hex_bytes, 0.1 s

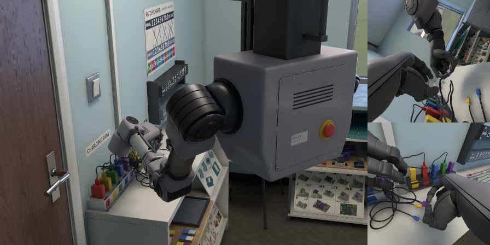R -65 703 1610, -44 87 -22, -49 -3 87, 1, tips 16 34 108, 22 55 109, 5 44 65, -12 41 58, -27 39 52. L -129 643 1567, 7 67 73, -67 58 -47, 22, tips 20 -29 124, 22 -65 125, 5 -66 125, -11 -32 67, -26 -32 61. Base. Camera 785, -1 34 94, 100 3 0

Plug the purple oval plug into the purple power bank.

85181D8287F58B887DFFF800800800800800800800800800800800800800800800800800800800800800C6F800800800800800800800800800800800800800800800800800800
